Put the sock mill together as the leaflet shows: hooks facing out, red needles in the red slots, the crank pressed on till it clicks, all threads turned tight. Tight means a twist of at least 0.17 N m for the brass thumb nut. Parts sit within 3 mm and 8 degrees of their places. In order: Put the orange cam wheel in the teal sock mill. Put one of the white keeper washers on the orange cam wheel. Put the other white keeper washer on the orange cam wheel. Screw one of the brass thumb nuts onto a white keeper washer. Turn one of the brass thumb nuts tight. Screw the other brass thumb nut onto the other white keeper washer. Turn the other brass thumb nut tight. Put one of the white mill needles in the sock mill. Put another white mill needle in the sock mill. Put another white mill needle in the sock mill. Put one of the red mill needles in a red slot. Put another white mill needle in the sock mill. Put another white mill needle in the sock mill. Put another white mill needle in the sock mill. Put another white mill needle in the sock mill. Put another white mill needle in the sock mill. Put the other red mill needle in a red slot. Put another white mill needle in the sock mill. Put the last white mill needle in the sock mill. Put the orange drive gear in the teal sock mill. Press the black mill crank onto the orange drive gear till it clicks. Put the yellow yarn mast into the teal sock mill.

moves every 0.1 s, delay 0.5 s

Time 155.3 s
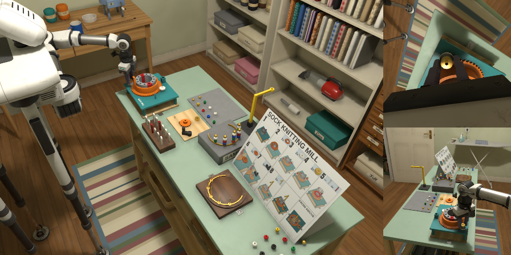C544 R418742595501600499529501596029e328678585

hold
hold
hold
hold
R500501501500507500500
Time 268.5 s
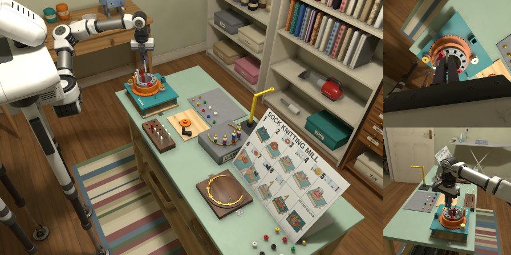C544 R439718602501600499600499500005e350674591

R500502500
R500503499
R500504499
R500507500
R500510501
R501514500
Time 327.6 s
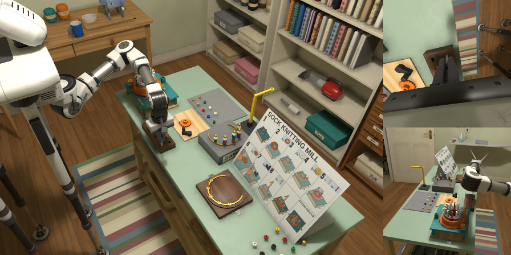C544 R465749493499600499414498449005e425684574

R465475532500511500500
R461480540500516501500
R462482544500519501500
R466482546500521501500
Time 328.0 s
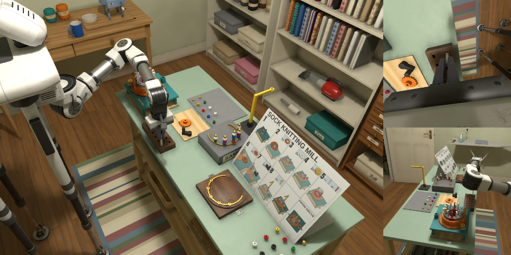C544 R465743494499600499414499449005e424681574

R469482549501522501500e441509524
R473482551501521501500e433496517
R477481553500521500500e431492509
R482480555500522500500e435492503
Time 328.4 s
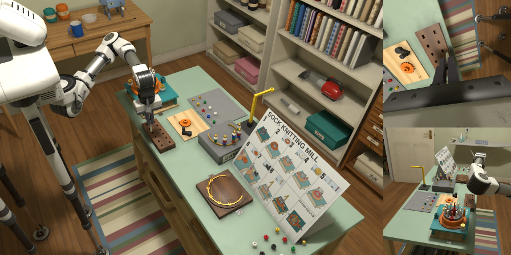C544 R451731506500600499407500463005e407679585

R486481556500521500500e444492497
R491482557501521501500e452489494
R496482558501521500500e461487491
R500485558501520500500e474494494
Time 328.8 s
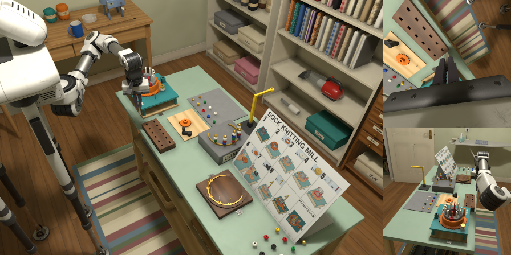C544 R438724527500600499400500493005e381683595

R503491558500517500500e483495495
R506502550500512500500e490499498
R506515537501507500500
R505521521
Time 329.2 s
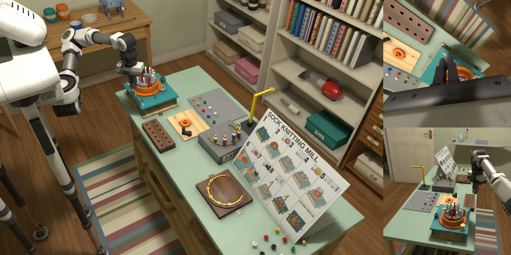C544 R431715550500600498403500524005e356679594

R503520509
R501513502
hold
R500501499
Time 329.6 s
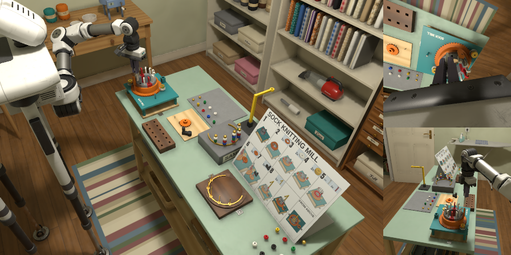C544 R432712574500600498412501547005e347677592

hold
hold
R500501499
R500503499
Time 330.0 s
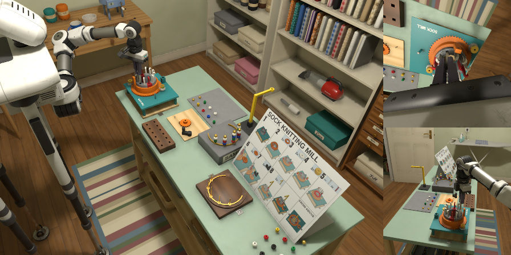C544 R433719579500600499413501549005e347682594

R500504500
R500505500
R500508500
R500512500
R500516500
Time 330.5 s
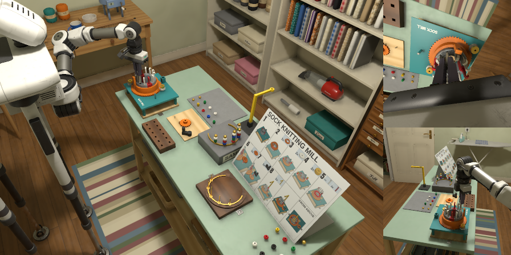C544 R433720579500600499413501549005e347682594

R500517500
R500514500
R500509500
hold
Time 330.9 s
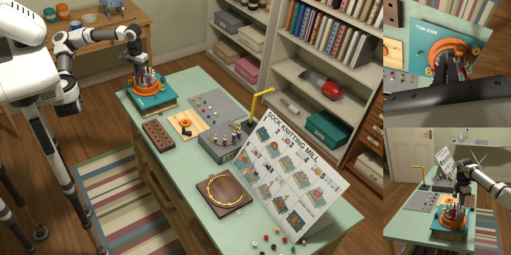C544 R433723579500600499413501549005e347683594

hold
R500501500500500500510
R500501500500500500507
hold
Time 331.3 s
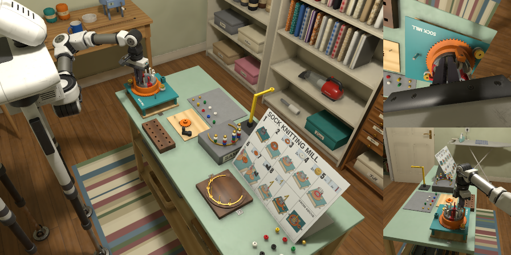C544 R433729579500600499413501549005e346687595

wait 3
R500499500
R500491500
R500483500
R500476500
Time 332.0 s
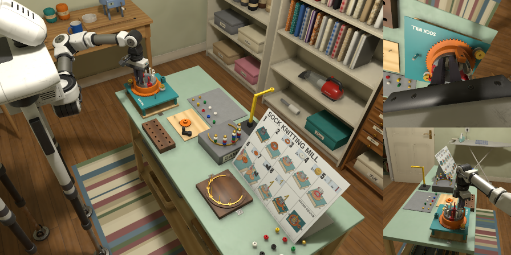C544 R433729579500600499413501549012e346687595

R500473500
R500478500
R501487500
R500494500
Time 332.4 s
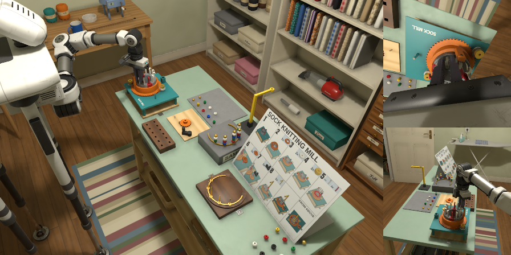C544 R433727579500600499413501549012e346686595

R500498500
R500500500
hold
hold
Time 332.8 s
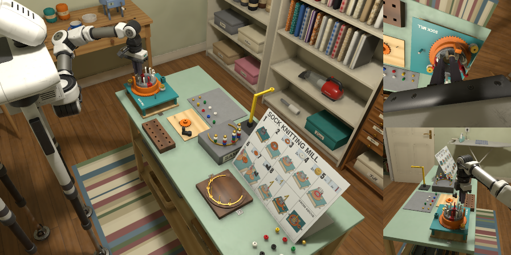C544 R433717579500600499413501549012e347682594

B502497500
B504491500
B507484500
B511478500
B514473500
B516469500
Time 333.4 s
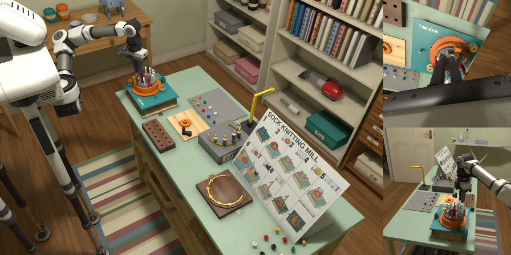C544 R433717579500600499413501549012e347681593

B517465500
B518462500
B520460500
B521459500
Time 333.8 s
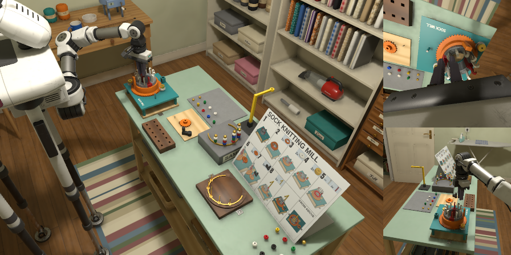C544 R440716575500600499413501549012e353681590

B521459500
B520460500
B518462500
B517464500
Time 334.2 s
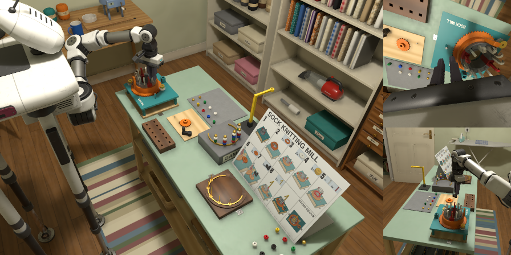C544 R454717565500600499413501549012e367681581

B516468500
B514473500
B511479500
B507485500
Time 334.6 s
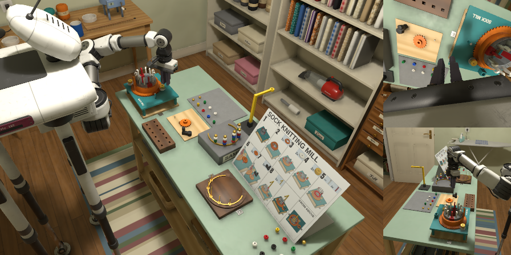C544 R471717554500600499413501549012e383681570

B504490500
hold
hold
hold
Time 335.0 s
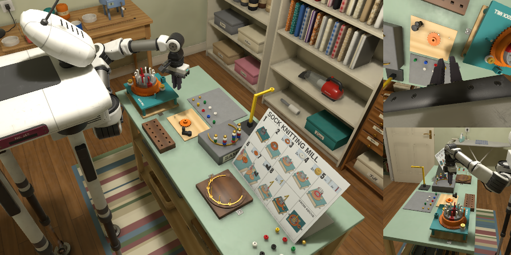C544 R483717546500600499413500549012e396681561

hold
hold
R503506495500495500523
R506513490500489500500
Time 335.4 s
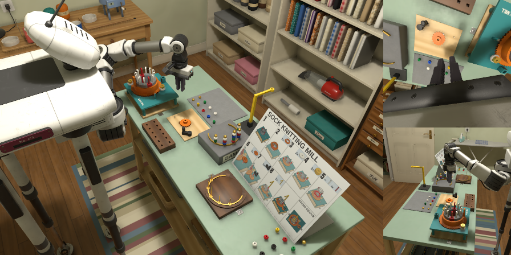C544 R486717544500600499413500549012e401681558

R508517486500477500500
R509519486500464500500
R507521489500457500500
R505523492500455500500
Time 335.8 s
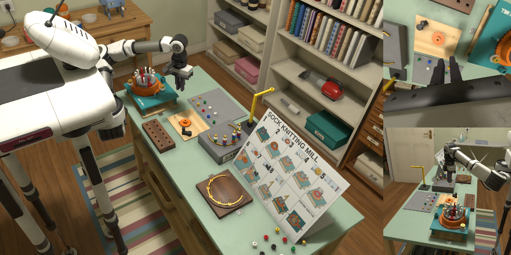C544 R486717544500600499413501549012e400681558

R503524494500454500500e501499500
R502525496500453500500e502507503
R502525498500453500500
R501525498500454500500e501505502
